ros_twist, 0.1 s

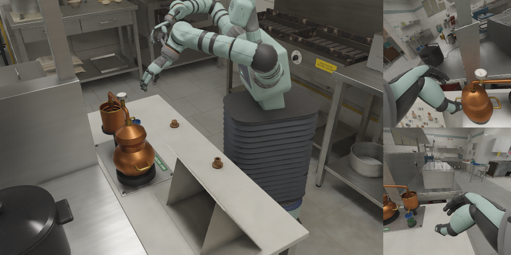R 500 -221 382, 11 66 -74, 99 -17 0, 34, tips 12 16 105, 18 62 105, 3 62 105. L 577 324 415, 30 -26 -92, -65 -76 0, 56, tips 13 -5 104, 18 -73 105, 4 -73 106. Base. Camera 595 1429 927, -12 -83 -54, -99 17 -3

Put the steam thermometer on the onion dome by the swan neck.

right_twist: {linear: {x: 0.003, y: -0.001, z: -0.002}, angular: {x: 0.00, y: 0.00, z: 0.00}}
right_gripper: {position: 0.034}
right_thumb: {thumb_x: 0.000, thumb_y: 0.000, thumb_z: 0.000}
right_index: {index_x: 0.000, index_y: 0.000, index_z: 0.000}
right_middle: {middle_x: 0.000, middle_y: 0.000, middle_z: 0.000}
left_twist: {linear: {x: -0.103, y: 0.043, z: -0.006}, angular: {x: -0.03, y: -0.04, z: 0.00}}
left_gripper: {position: 0.056}
left_thumb: {thumb_x: 0.000, thumb_y: 0.000, thumb_z: 0.000}
left_index: {index_x: 0.000, index_y: 0.000, index_z: 0.000}
left_middle: {middle_x: 0.000, middle_y: 0.000, middle_z: 0.000}
cmd_vel: {linear: {x: 0.000, y: 0.000}, angular: {z: 0.00}}
